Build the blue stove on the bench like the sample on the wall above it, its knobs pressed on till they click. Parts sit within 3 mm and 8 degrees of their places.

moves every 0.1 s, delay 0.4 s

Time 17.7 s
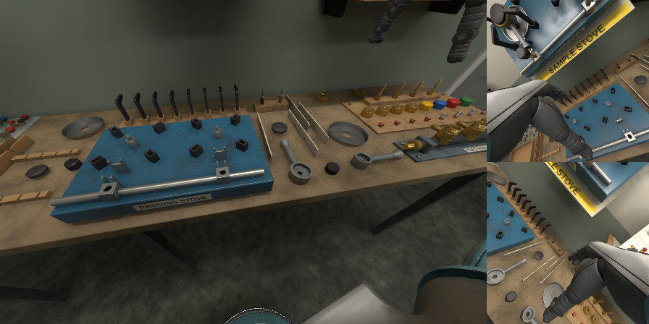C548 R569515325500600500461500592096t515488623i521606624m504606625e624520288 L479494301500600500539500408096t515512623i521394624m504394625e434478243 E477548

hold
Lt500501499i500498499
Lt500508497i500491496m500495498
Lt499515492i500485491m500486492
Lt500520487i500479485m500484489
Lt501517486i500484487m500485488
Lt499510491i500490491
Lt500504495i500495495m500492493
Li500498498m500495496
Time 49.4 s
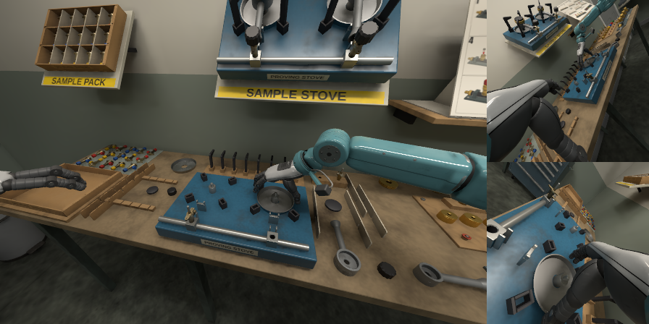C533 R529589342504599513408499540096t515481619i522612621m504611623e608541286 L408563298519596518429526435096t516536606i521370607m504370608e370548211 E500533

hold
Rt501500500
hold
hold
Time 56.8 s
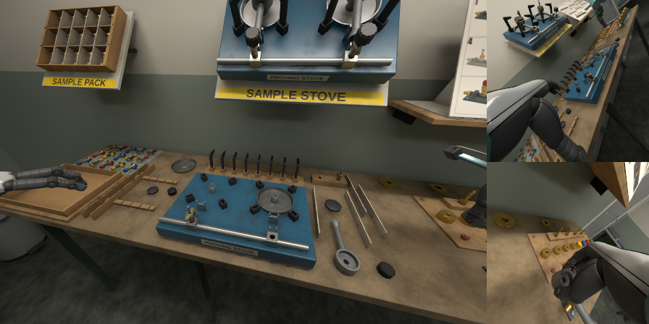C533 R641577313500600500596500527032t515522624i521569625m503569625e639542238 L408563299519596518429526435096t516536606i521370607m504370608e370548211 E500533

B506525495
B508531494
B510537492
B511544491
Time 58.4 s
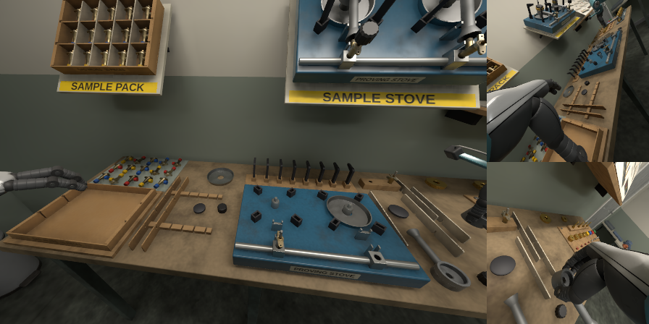C533 R641577313500600500596500527032t515522624i521569625m504569625e639542237 L408563299519596518429526435096t516536606i521370607m504370608e370548211 E500533

B515558488
B514553489
B513548490
B511543490
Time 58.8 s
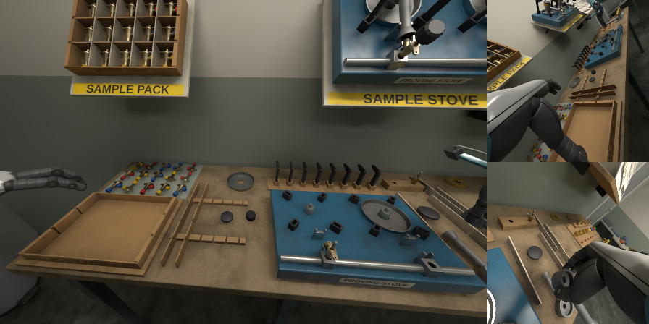C532 R641577313500600500596500527032t515522624i521569625m504569625e639542238 L408563299519596518429526435096t516536606i521370607m504370608e370548211 E500533

B510538492
B508532493
B506525495
B505518496
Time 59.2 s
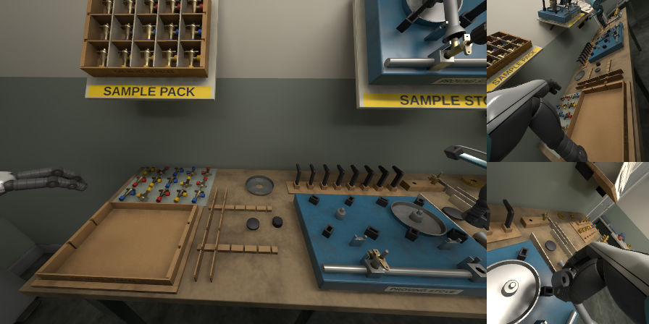C533 R641577313500600500596500527032t515522624i521569625m504569625e639542237 L408563299519596518429526435096t516536606i521370607m504370608e370548211 E500533

B503511498
hold
hold
hold
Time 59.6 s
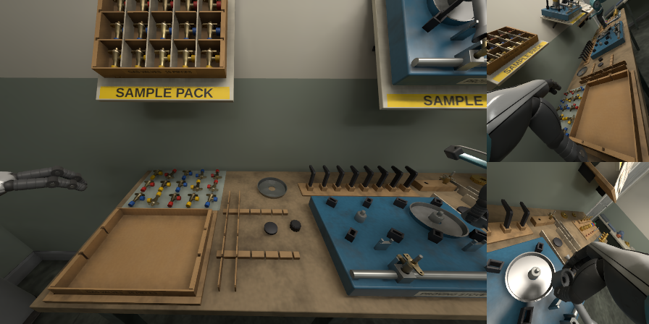C533 R641577313500600500596500527032t515522624i521569625m504569625e640542237 L408563299519596518429526435096t516536606i521370607m504370608e370548211 E500533

hold
hold
hold
hold
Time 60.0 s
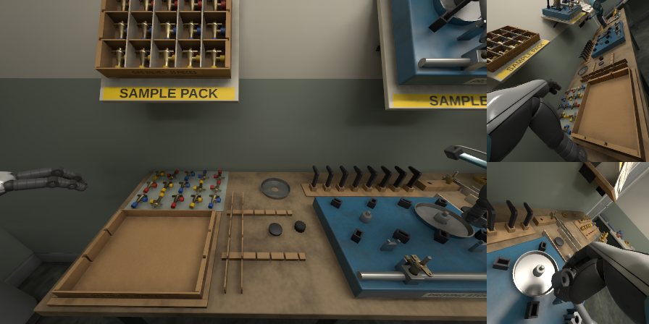C533 R641577313500600500596500527032t515522624i521569625m504569625e640542237 L408563299519596518429526435096t516536606i521370607m504370608e370548211 E500533

R500496506
R500493513
R500494522
R501498528
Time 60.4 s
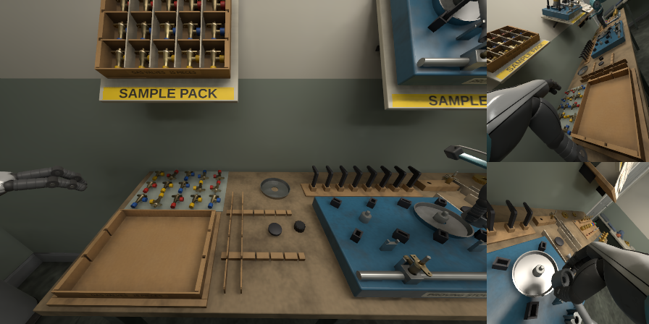C533 R641577313500600500596500527032t515522624i521569625m504569625e639542237 L408563299519596518429526435096t516536606i521370607m504370608e370548211 E500533

R501504523
R501508514500501500500
R500508506
R500506502
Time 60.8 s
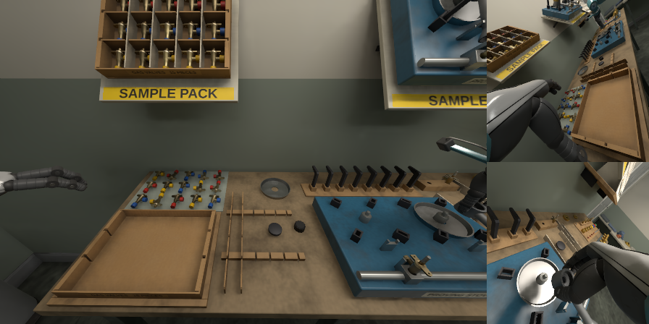C533 R641575318500600500596500527032t515522624i521569625m504569625e638541243 L408563299519596518429526435096t516536606i521370607m504370608e370548211 E500533

R500504500
hold
hold
hold
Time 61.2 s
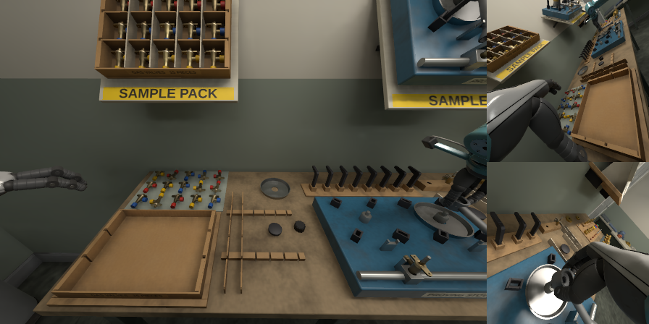C533 R642578326500600500597500526032t515522624i521569625m504569625e636540249 L408563299519596518429526435096t516536606i521370607m504370608e370548211 E500533

hold
R500502500497499499500
R500503501495499498500
R500505501494500498500
R500506500494500498500
R500506500495500498500
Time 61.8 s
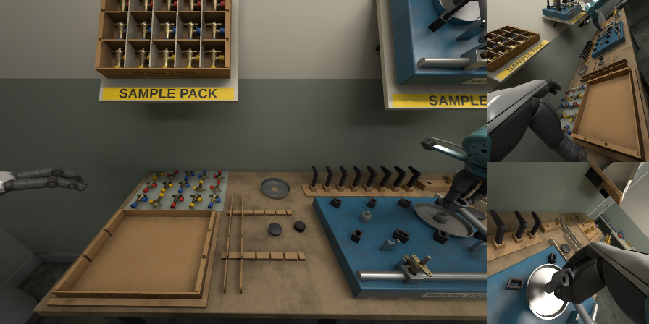C533 R642578326500600500597500526032t515522624i521569625m504569625e636541249 L408563299519596518429526435096t516536606i521370607m504370608e370548211 E500533

R500506501496500498500
R500508501
R500509500
R500509500
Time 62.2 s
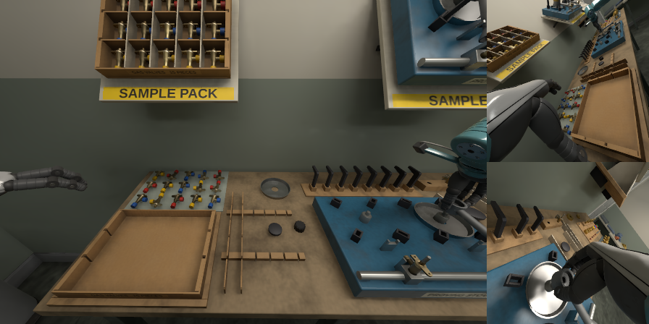C533 R642581325503600492596500527032t515522624i521569625m504569625e635541252 L408563299519596518429526435096t516536606i521370607m504370608e370548211 E500533

R500507500
R500504500
hold
hold
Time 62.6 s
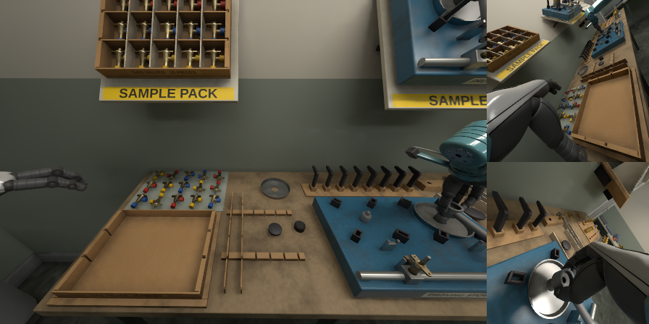C533 R642584325504599488596499527032t515522624i521569625m504568625e634542254 L408563299519596518429526435096t516536606i521370607m504370608e370548211 E500533

R500500500t501509498i499493498m501497499
R500498500t500501500i500499500m500499500
R500495501t500499500i500501500m500501500
R500491501t500499500i500502500m500502500
R500487500t500499500i500502500m500503500
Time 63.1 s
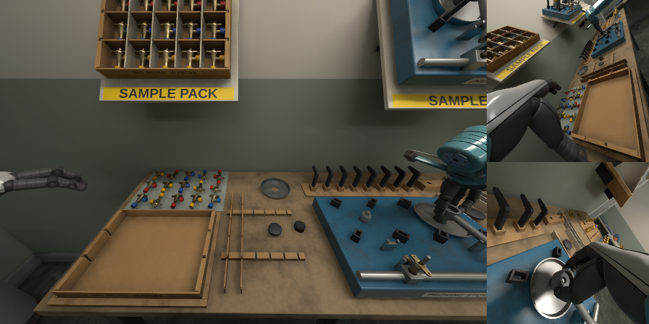C533 R642586325504599488596499527032t515522624i521569625m504568625e635542253 L408563299519596518429526435096t516536606i521370607m504370608e370548211 E500533

R499485500t500498500i500503500m500503500
R494485502500499500500t500492500i500509500m500509500
R486488506500497500500t500488500i500514500m500514500
R471491513500494500500t500484500i500517500m500517500e493492514
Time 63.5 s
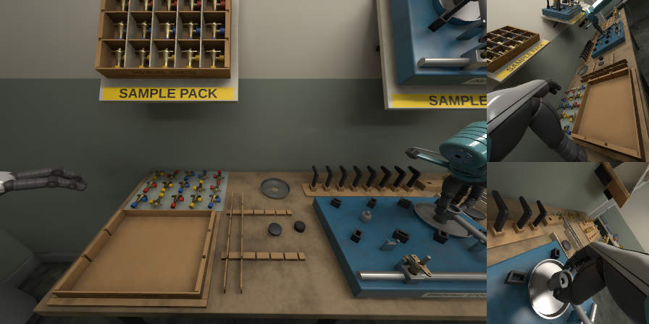C533 R642583326504599488596499527037t515519624i521571626m504571625e634542254 L408563299519596518429526435096t516536606i521370607m504370608e370548211 E500533

R458494519500491500500t500483500i500517500m500517500
R452497521500489500500t500482499i500517499m500517499
R451500521500490500500t500483497i500516498m500518499
R451501521500490500500t500483493i500516494m500518495
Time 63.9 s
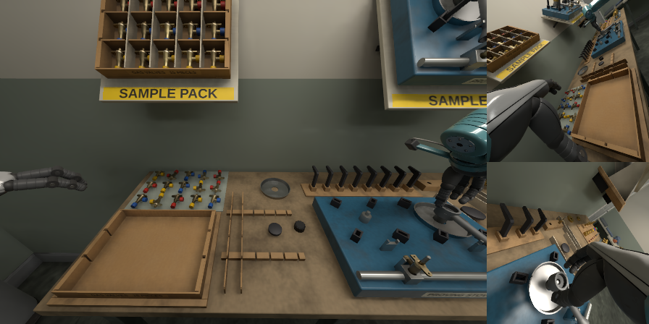C533 R638578327505599489596499530057t515510624i521583626m504582625e634540255 L408563299519596518429526435096t516536606i521370607m504370608e370548211 E500533

R451500521500490500500t500484492i500516491m501518492
R451500521501490500500t498485491i500515490m501515491e479495525
R451500520501490500500t497491495e476495526
R451500520500490500500t501496497i500505497m500504497e473495526
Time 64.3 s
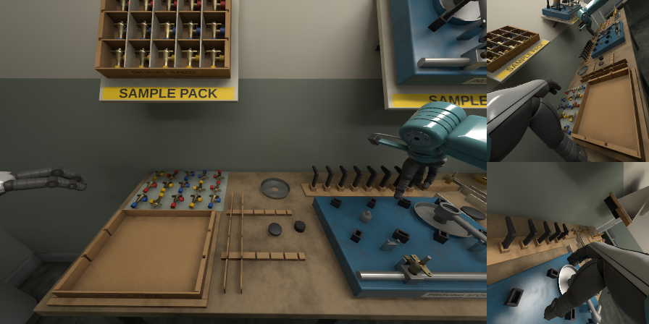C533 R617576336507599489590499544096t515488623i521605624m504605625e628538265 L408563299519596518429526435096t516536606i521370607m504370608e370548211 E500533

R451500520500491500500
R451500520500491500500
R451502520500490500500
R451504521501490500500
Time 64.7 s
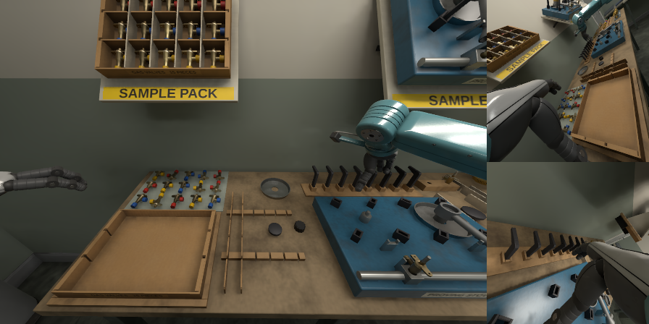C533 R598576344508599491583498555096t513472614i521620615m504621616e618536277 L408563299519596518429526435096t516536606i521370607m504370608e370548211 E500533

R452505520501490500500
R452507520501490500500e464499517
R452509520501490500500
R453512521501490500500
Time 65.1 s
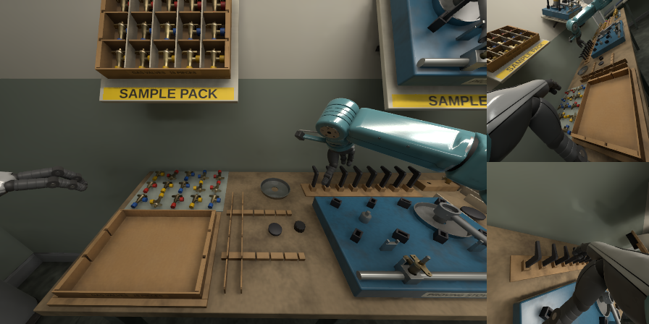C533 R574577354510599492573498568096t515472613i521622614m504622615e604536288 L408563299519596518429526435096t516536606i521370607m504370608e370548211 E500533

R455517520501490500500
R459525518500490500500
R465530515500492500500
R476530510501495501500
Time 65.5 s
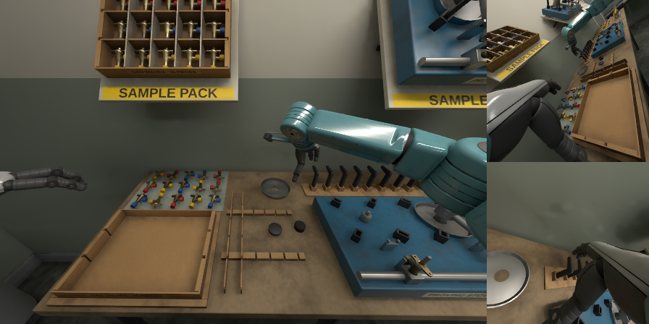C533 R553580363512599494562497578096t515472613i521622614m504622615e588536295 L408563299519596518429526435096t516536606i521370607m504370608e370548211 E500533

R487526506501497501500
R495519503e495507500
R498512501501499500500
R500506500
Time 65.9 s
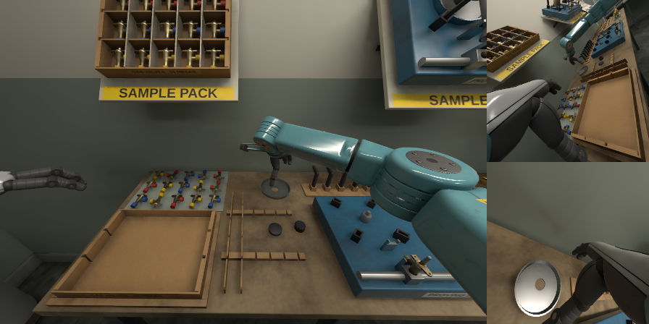C533 R537589369513599495552497585096t515472613i521622614m504622615e571542299 L408563299519596518429526435096t516536606i521370607m504370608e370548211 E500533

R501504500
hold
hold
hold
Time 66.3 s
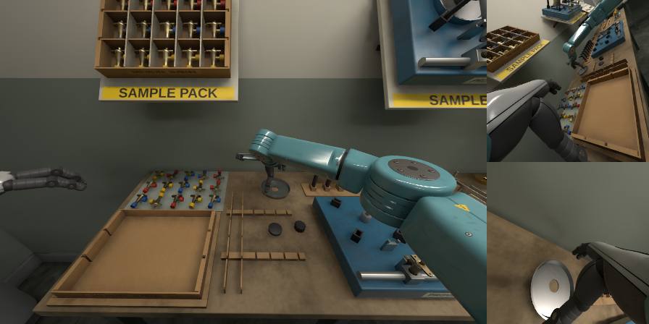C533 R534598371512599497550497587096t515472613i521622614m504622615e568546299 L408563299519596518429526435096t516536606i521370607m504370608e370548211 E500533

R500504497
R499508495
R499512495
R499514496
R500512498
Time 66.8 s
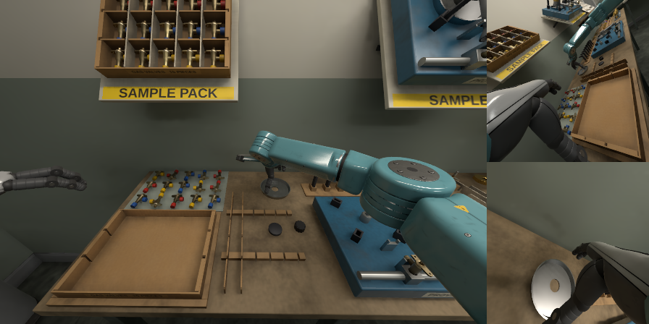C533 R534599371512599497550497587096t515472613i521622614m504622615e568546299 L408563299519596518429526435096t516536606i521370607m504370608e370548211 E500533

R500508500
R500504500
hold
hold
